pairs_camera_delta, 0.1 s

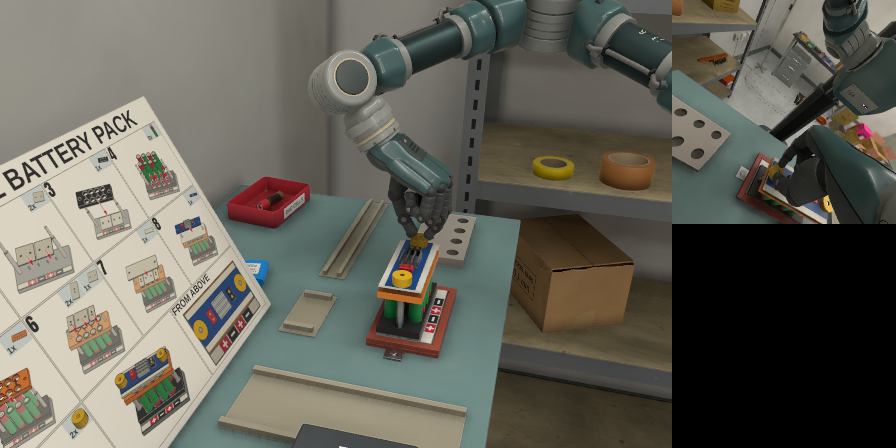R 112 8 920, 0 90 44, 95 13 -28, 0, tips 16 37 122, 16 60 124, 6 44 68, -10 41 61, -21 40 55. Base. Camera 517, 0 -90 -44

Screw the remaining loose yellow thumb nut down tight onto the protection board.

position x=+0 y=-1 z=+1 rotation rx=+0.2 ry=+2.1 rz=+1.4 grip=+23 thumb thumb_x=-1 thumb_y=-17 thumb_z=+3 index index_x=-1 index_y=+14 index_z=+2 middle middle_x=+0 middle_y=+0 middle_z=+5 ring ring_x=+0 ring_y=+0 ring_z=+4 little little_x=+1 little_y=-1 little_z=+3 | base forward=+0 left=+0 turn_left=+0.0
